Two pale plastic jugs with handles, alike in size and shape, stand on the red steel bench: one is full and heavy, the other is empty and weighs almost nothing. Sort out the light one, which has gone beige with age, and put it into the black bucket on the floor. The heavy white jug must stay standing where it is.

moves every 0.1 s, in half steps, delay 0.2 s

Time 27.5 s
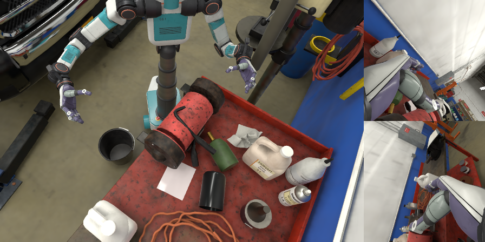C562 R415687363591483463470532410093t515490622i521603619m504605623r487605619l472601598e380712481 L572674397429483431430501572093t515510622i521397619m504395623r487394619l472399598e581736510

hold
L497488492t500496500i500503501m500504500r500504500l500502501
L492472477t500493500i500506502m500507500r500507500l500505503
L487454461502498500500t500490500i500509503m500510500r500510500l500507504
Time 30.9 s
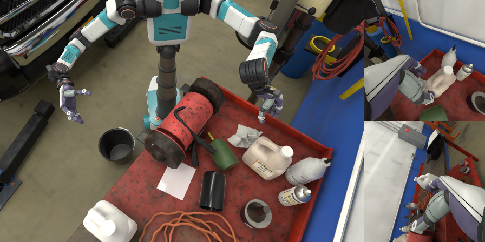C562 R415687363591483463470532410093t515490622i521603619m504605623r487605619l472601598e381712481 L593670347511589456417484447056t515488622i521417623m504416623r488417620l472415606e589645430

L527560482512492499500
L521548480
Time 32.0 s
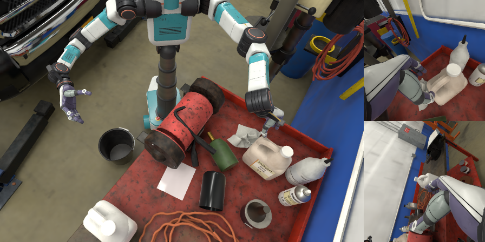C562 R415687363591483463470532410093t515490622i521603619m504605623r487605619l472601598e380713481 L601686342514593466422489438056t515487622i521417623m504417623r488417620l472415606e580651424

L521554482498494500500i500504500m500505500r500505500l500504501
L517548485i500505500m500505500r500505500
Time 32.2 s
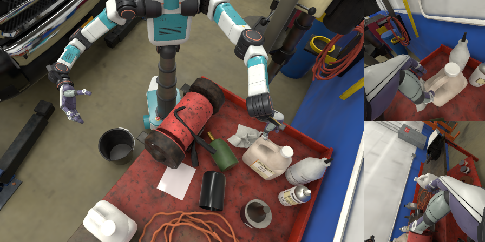C562 R415687363591483463470532410093t515490622i521603619m504605623r487605619l472601598e380713481 L603692340515593466423489437049t515484622i521421623m504420623r488420620l472419607e576653422

L515542487500498500500i500505500m500505500r500505500l500503501
L511534489t500499500i500505500m500505500r500506500l501504501e426508479
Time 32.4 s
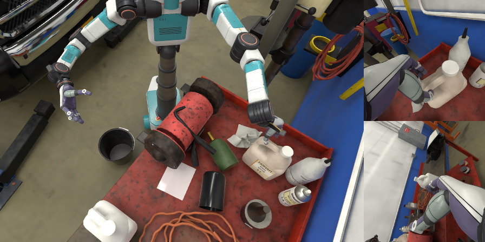C562 R415687363591483463470532410093t515490622i521603619m504605623r487605619l472601598e380713481 L605697339515593466424489436045t515483622i521423623m504423623r488423620l472420607e572656420

L506526496t500497500i500506500m500505500r500506500l501505501e431504483
Lt500496500i500506500m500505500r500506500l500505500e455504493
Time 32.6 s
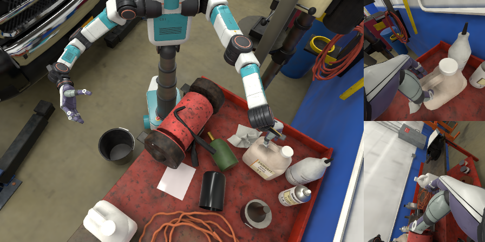C562 R415687363591483463470532410093t515490622i521603619m504605623r487605619l472601598e380712481 L607702337515593466424489436041t515483622i521426623m504426623r488426620l472423607e564657418

L502502502t500495500i500506500m500505500r500506500l500505500
Lt500495500i500506500m500505500r500506500l500505500
